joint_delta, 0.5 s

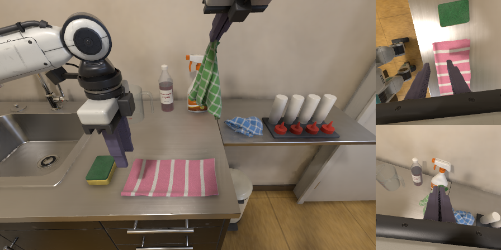R joints 116 21 -86 74 75 -73 -136, 681 -74 1289, 75 15 -64, 20 -98 1, 2. L joints 102 37 -85 101 101 -100 -25, 448 153 1068, 0 0 -100, 100 0 0, 40. Torso joints 396. Base. Head 0 37. Camera 157 0 1379, 80 0 -60, 0 -100 0

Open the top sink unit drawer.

R500500500500500500500501 B500500500
